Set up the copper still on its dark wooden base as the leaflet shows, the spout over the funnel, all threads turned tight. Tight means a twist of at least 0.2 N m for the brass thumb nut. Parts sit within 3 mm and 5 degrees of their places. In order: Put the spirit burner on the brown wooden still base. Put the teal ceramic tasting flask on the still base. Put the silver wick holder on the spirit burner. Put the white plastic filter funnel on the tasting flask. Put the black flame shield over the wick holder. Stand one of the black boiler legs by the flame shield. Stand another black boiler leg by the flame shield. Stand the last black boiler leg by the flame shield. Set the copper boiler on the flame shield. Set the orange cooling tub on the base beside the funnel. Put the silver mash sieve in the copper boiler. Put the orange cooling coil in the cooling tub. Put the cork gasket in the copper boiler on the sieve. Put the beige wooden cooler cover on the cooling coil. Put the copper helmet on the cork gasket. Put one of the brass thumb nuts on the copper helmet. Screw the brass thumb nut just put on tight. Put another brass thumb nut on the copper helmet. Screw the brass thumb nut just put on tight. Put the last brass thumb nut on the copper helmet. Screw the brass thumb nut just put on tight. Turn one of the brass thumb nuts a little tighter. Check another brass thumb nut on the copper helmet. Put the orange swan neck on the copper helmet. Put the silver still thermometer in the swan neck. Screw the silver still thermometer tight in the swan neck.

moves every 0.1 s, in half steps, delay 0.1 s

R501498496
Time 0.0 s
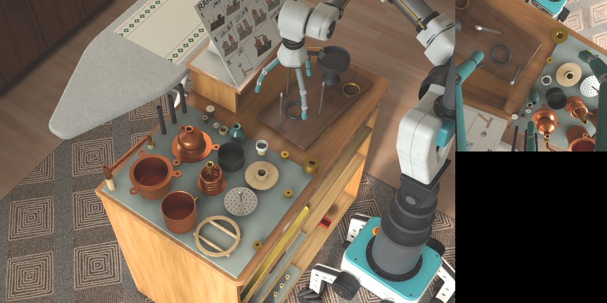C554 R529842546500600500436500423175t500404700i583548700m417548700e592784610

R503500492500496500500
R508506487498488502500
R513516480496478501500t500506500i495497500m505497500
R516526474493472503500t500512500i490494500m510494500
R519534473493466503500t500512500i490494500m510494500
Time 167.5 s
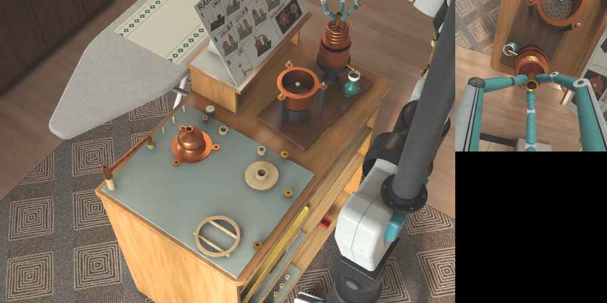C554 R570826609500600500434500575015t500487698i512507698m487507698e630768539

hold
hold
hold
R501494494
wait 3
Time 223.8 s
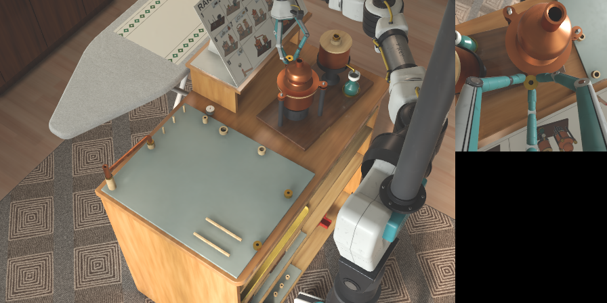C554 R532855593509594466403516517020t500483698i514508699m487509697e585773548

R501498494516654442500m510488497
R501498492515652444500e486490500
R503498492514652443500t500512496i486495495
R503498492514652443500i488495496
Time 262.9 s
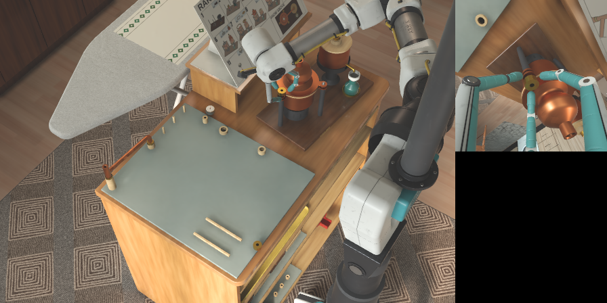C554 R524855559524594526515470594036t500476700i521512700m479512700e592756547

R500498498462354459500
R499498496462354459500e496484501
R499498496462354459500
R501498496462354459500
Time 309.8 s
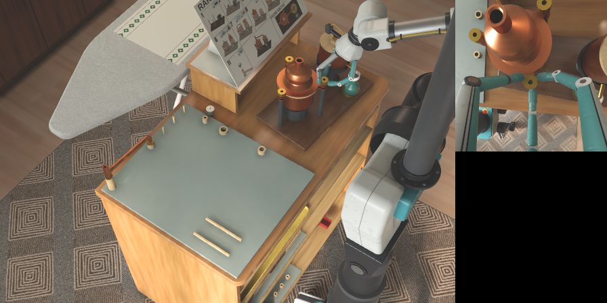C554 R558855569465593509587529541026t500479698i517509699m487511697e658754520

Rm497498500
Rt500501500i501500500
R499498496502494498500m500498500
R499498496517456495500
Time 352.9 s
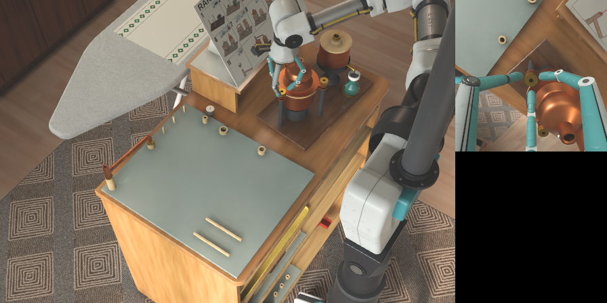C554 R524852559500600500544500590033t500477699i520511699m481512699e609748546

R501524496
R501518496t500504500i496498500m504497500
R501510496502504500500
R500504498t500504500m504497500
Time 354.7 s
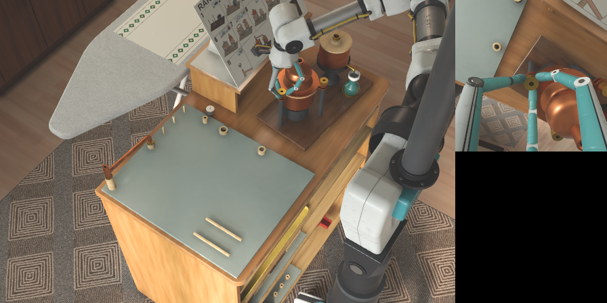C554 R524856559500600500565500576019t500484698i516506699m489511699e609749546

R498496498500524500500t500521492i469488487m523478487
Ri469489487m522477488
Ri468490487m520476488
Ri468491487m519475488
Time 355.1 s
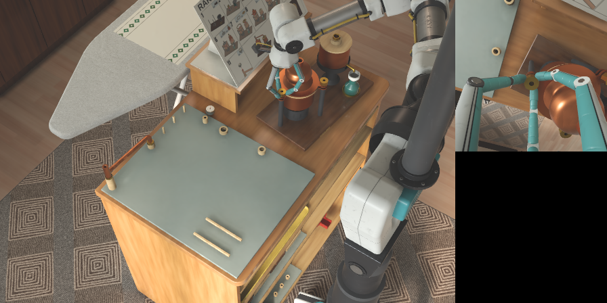C554 R524856559500600500572500569019t500485698i516505699m490512698e609750546

hold
Ri467492487m519473488
hold
R498496498502506502500i466493487m518472488
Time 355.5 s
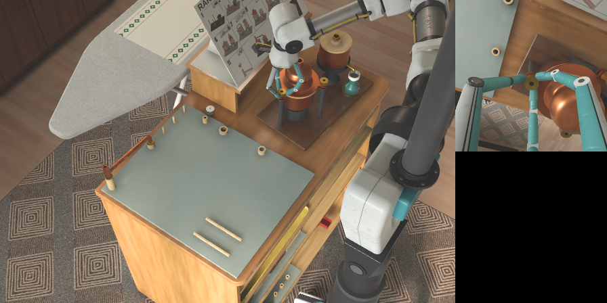C554 R524856559500600500572500569019t500484698i516506699m490511698e609750546

R498496498502514502500
R498496498500516500500e502494500
R498496498500512500500m519472487
hold
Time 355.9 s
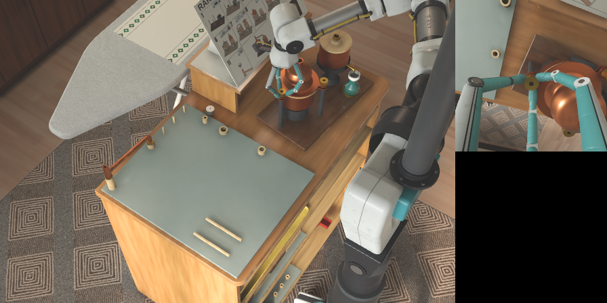C554 R524856559500600500576500565019t500485698i515507699m488509699e609749546

Rt501520493i466493487m520472487
Rt501519493i467492486m524484488
Rt501519493i467491486m525486488
hold
Rt500510497i483495494m513493495
R500496498500498500500t500499500i499500500m500499500
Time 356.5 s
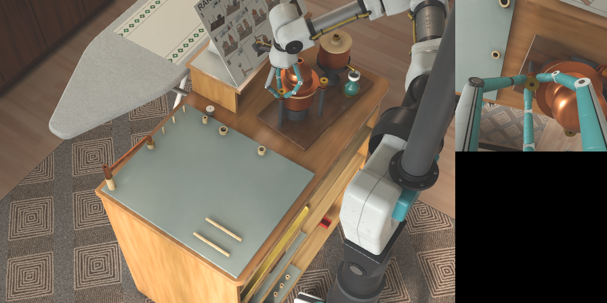C554 R524856559500600500577500564018t500485698i515508699m485502698e609749546

R500496498500488500500i501500500m499499500
R500496498500472500500t500498500i501501500m498500500
R500496498500460500500t500498500i501501500
R500496498500454500500t500498500i502502500m498501500
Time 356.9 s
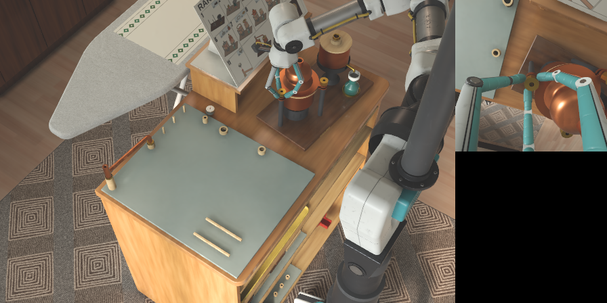C554 R524856559500600500569500572024t500482698i517509699m482503699e609749546

R501498496500452500500t500498500
R503498496500452500500t500499500
R503498496500460500500t500501501i496498500m507504500
Ri496498500
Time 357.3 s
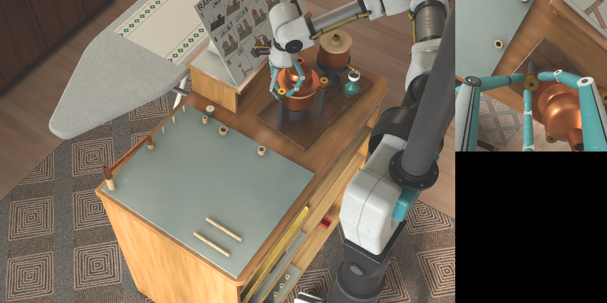C554 R524856559500600500549500587026t500481698i518510699m482505699e609749546

R501498496502490500500t500502501i496498500m502505500
Rt500504501i500501500m500502500
Rt500501500i499500500m501500500
Rt500506498i491495497m510494497
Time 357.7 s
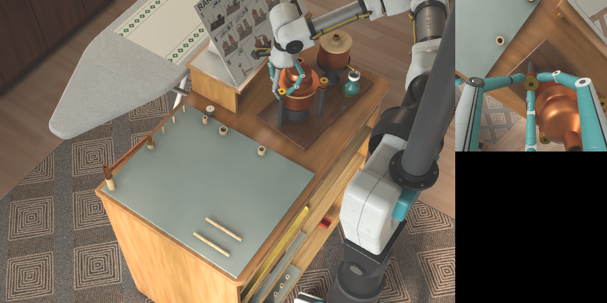C554 R524856559499600501545500589024t500483700i516510700m484509700e609749546

Rt500509496i485491495m516491495
Rt500510496i485491494m516491494
Rt500512495i482490493m518490493
R501496496500506500500t500514495i480490492m520488492
R501496496500514500500
R500496498500524500500e496494501
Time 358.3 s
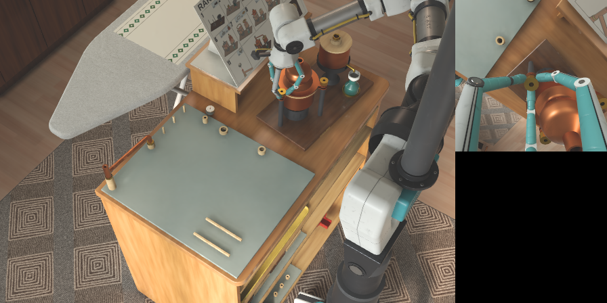C554 R524856559500600501546500589019t500485698i515508699m486508699e609749546

R500496498500532500500
R500496498500536500500
R500496498500536500500t500516494i475491490m521484490
R500496498500534500500t500518493i472490488m523482488
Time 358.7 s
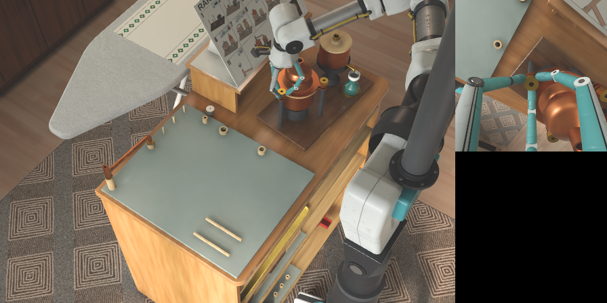C554 R524856559500600501560500580019t500484698i516506699m488510699e609749546

R498496498500530500500t500521493i468489487m525479487
R498496498500524500500t500521492m524479487
Rm523478487
Ri468490487m522477488
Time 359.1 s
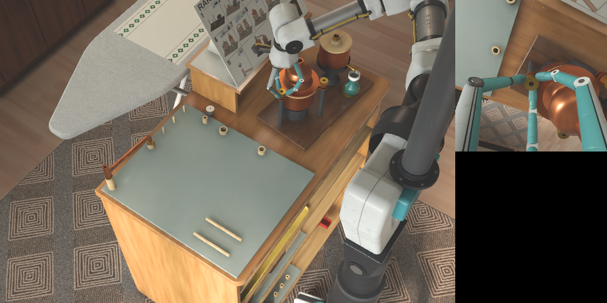C554 R524856559500600500571500570019t500485698i516506699m490510699e608749546

Rt500520493i467491487m521476488
hold
Ri467492487m520474487
hold
R498496498500506502500
R498496498500512502500i466493487m520473487
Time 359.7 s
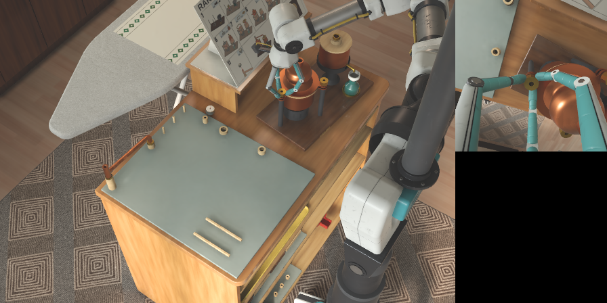C554 R524856559500600500573500569019t500485698i516506699m489510699e608749546

R498496498500516502500
Rt501520493i466494487m519471487
hold
hold
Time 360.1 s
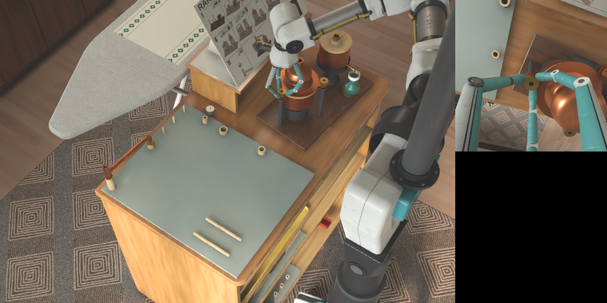C554 R524856559499600500577500564019t500484698i515506699m489510699e609749546

Rt501520493m518470487
hold
Rt501520493i467493487m518469486
R499496496500506500500
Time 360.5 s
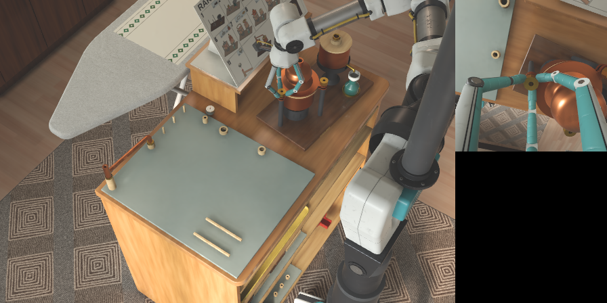C554 R524856559499600500577500564018t500484698i514508699m488509699e609749546

R499496496500514500500
R499496496500516500500t501521492i470491487
hold
hold
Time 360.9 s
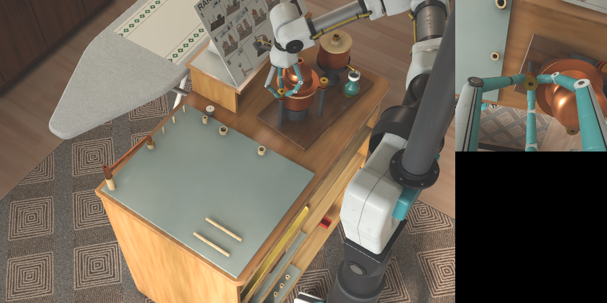C554 R524856559500600500581500559018t500484698i512509699m488508699e609749546

Rt501521493i471490488m519470486
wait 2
Rt500511497i485495495m512488495
Rt500500499i499500500m500500501
Rt500499500i501501500m499500500
Rt500498500m498499500
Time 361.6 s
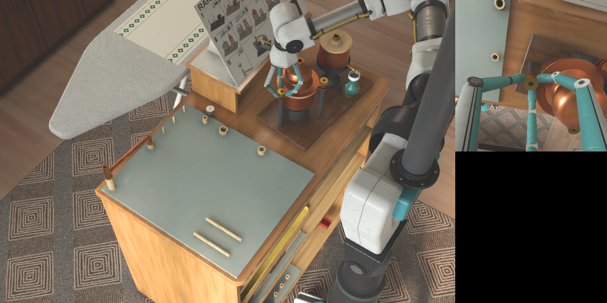C554 R524856559500600500581500558023t500482698i515510699m487511700e609749546

Rt500498500i501501499m498499499
Rt500497500i501501499m498499499
Rt500498500i502501500m498500499
Rt500501500m498500499
R501490496t500501500m499500500
R501480496t500499500i502501500m498501500
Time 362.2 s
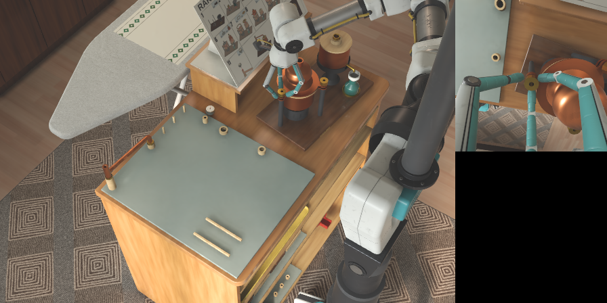C554 R524856559500600500582500558027t500480698i516511699m483511698e609749546

R500470498t500498501m498501501
R500468498t500498501i502500501m498501501
R500472498t500498501i502500501m498500501
hold
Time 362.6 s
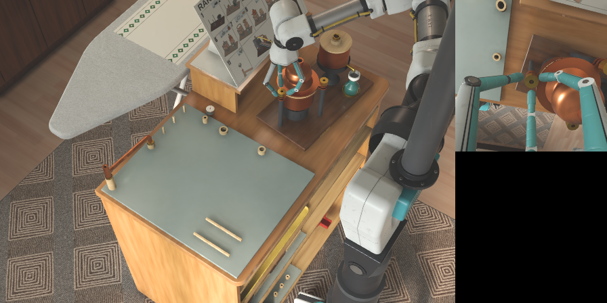C554 R524852559499600500582501558031t500478699i519512699m481512699e610748546

hold
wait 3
R501496496
Re502502500
Re504508499
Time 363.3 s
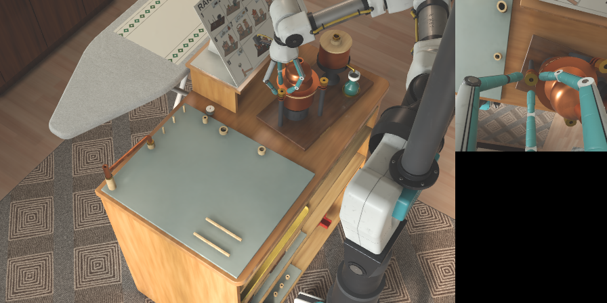C554 R524851559500600500582500558033t500477700i519512700m480511700e610748546

Re506516499
Re508522499
Re511526498
Re509528497
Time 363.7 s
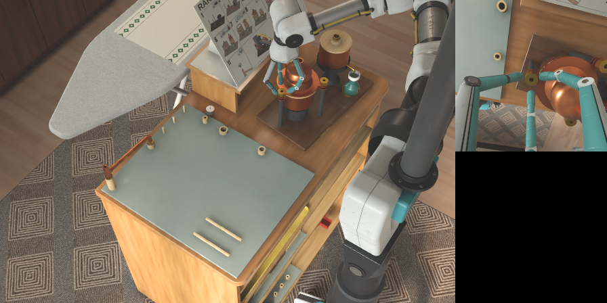C554 R524851559500600500582500558033t500477700i519512700m480511700e611751545

Re509528497
Re509530497
Re511534498
R501496496e509536497
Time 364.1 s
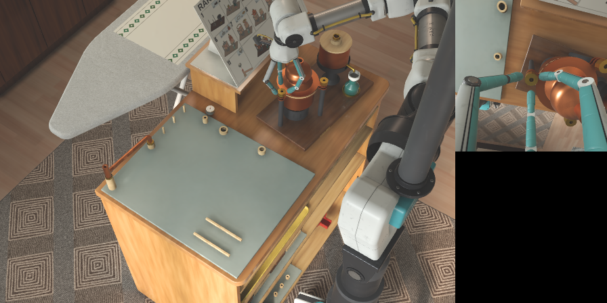C554 R524851559499600500582501558033t500477700i519512700m480511700e612755545

Re511540498
Re509540497
Re509544497
Re509546497
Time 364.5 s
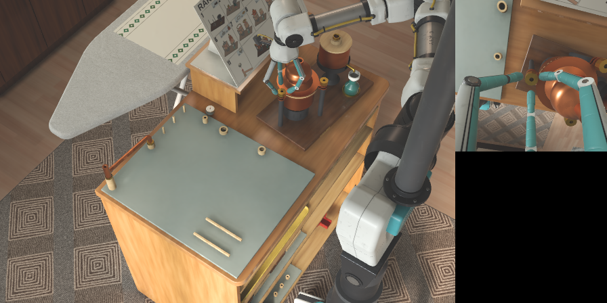C554 R524850559499600500582501558033t500477700i519512700m480511700e614761545

Re509550497
Re506550499
Re506548499
Re504544499
